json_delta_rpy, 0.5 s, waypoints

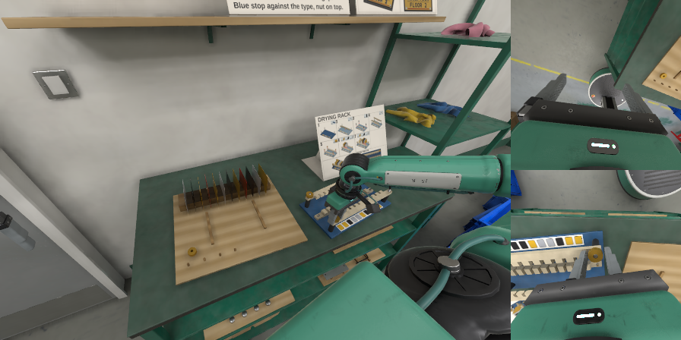R 342 -500 85, 0 1 -100, -3 100 1, 34. L 553 288 264, 0 0 -100, 0 -100 0, 110. Base. Head -32 38. Camera 127 -46 625, 67 -41 -62, -53 -85 0

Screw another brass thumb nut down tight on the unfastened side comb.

{"right": {"position": {"x": 0.0, "y": 0.1, "z": 0.9}, "grip": 0.13}, "left": {"position": {"x": -0.2, "y": 0.1, "z": 0.0}, "rotation": {"roll": 0.0, "pitch": -0.1, "yaw": 0.0}}}
